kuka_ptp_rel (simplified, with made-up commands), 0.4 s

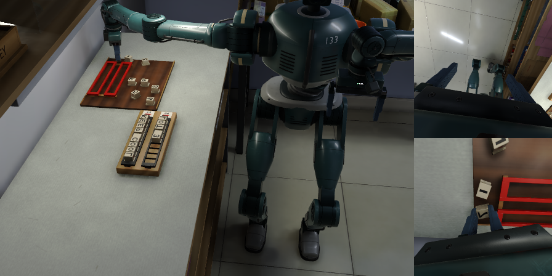R joints 108 95 78 38 87 86 118, -184 -770 854, 0 0 -100, 95 33 0, 24. L joints 122 35 -96 104 -61 97 -111, 398 121 1069, 0 0 -100, 0 -100 0, 110. Torso joints 318. Base. Camera 1467 -58 1790, -77 -16 -62, -19 98 -1

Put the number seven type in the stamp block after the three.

R: PTP_REL {A1 -6.38, A2 -2.78, A3 -3.47, A4 4.58, A5 6.97, A6 7.58, A7 -2.84}
R: GRIP(11.6)
L: PTP_REL {A1 -0.02, A2 -0.03, A3 -0.01, A4 -0.05, A5 -0.01, A6 0.00, A7 -0.03}
